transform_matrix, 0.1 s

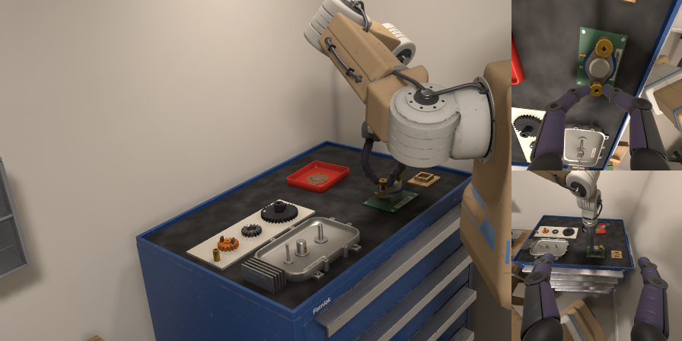R 314 57 324, 57 65 -50, 76 -66 0, 126, tips 0 -74 146, 0 74 147. L 458 268 65, 0 0 -100, -51 -86 0, 15, tips 0 16 146, 0 -16 146. Base. Camera -777 462 634, 92 6 -39, 3 -99 -10
right matrix: 0.328 0.755 0.568 0.314 0.377 -0.656 0.654 0.057 0.866 -0.001 -0.500 0.324; gripper: 0.126; thumb: 0.000 -0.074 0.146; index: 0.000 0.074 0.147
left matrix: 0.860 -0.510 -0.003 0.458 -0.510 -0.860 -0.001 0.268 -0.002 0.002 -1.000 0.065; gripper: 0.015; thumb: 0.000 0.016 0.146; index: 0.000 -0.016 0.146
base: 0.000 0.000 0.000

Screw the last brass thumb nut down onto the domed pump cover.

right matrix: 0.328 0.755 0.568 0.313 0.376 -0.656 0.655 0.057 0.866 -0.001 -0.499 0.325
left matrix: 0.886 -0.464 0.005 0.458 -0.464 -0.886 -0.001 0.268 0.004 -0.001 -1.000 0.066; gripper: 0.002
